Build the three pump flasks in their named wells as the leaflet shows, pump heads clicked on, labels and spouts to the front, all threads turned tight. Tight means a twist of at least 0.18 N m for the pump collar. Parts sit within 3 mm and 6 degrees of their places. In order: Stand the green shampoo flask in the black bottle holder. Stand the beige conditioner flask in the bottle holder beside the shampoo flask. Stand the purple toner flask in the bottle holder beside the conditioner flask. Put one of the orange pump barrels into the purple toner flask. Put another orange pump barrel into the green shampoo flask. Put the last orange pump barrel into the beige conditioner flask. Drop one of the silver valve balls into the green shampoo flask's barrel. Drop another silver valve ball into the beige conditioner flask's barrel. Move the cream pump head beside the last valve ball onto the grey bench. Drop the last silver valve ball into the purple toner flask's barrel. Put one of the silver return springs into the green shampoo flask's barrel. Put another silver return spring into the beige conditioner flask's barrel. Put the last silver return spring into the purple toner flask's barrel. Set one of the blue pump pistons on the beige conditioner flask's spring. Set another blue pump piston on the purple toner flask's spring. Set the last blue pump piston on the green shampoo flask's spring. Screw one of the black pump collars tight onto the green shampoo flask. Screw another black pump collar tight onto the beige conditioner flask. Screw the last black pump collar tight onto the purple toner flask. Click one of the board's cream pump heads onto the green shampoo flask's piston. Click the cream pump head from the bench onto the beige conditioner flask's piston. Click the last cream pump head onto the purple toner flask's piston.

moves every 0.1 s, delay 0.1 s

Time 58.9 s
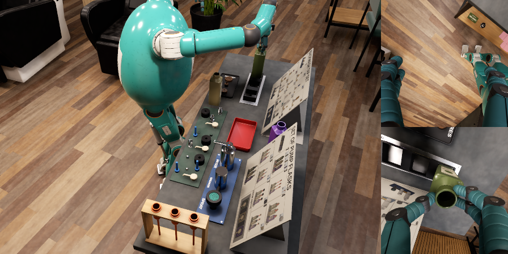C543 R595714634499600503491497600026t500479645i512521646m488522646e564661564 L515693726500600500517500401126t500575645i512426647m488426647e443644743

R500505500
R500505500
R500506501
R500506500
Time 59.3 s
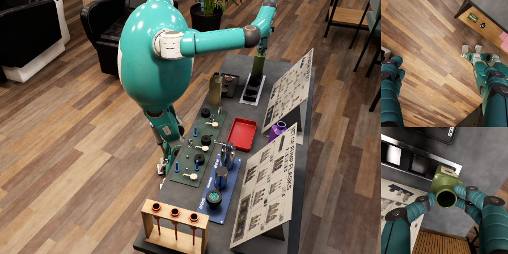C543 R595716634499600503491497600026t500479645i512521646m488522646e565662564 L515693726500600500517500401126t500575645i512426647m488426647e443644743

R500505500
R500505500
R500505500
R500505500
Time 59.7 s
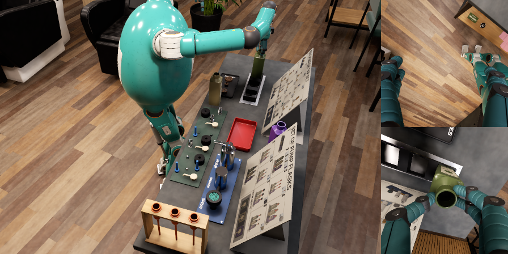C543 R595718634499600503491497600026t500479645i512521646m488522646e565663564 L515693726500600500517500401126t500575645i512426647m488426647e443644743

R500505500
R500504500
R500500500
hold
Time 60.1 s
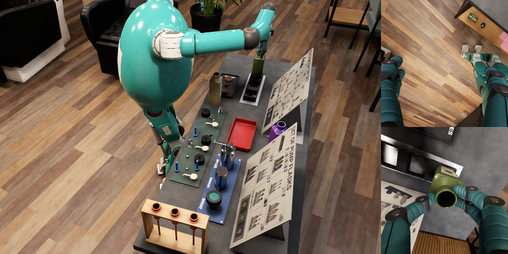C543 R595720634499600503491497600026t500479645i512521646m488522646e565664564 L515693726500600500517500401126t500575645i512426647m488426647e443644743

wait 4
Rt500514495i500489497m500488497
R500500500t500505499i500496499m500496499
Rt500499500i500501500m500501500
Rt500498500i500502500m500502500
Rt500497500i500503500m500503500
Rt500496500i500504500m500504500
Rt500492500i500507500m500507500
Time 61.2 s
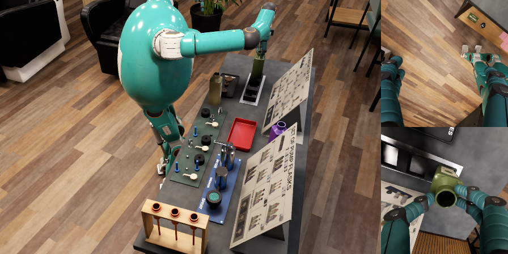C543 R595719634499600503491497600031t500476646i512524646m488525646e565664564 L515693726500600500517500401126t500575645i512426647m488426647e443644743

Ri500505500m500504500
hold
Rt500499500
hold
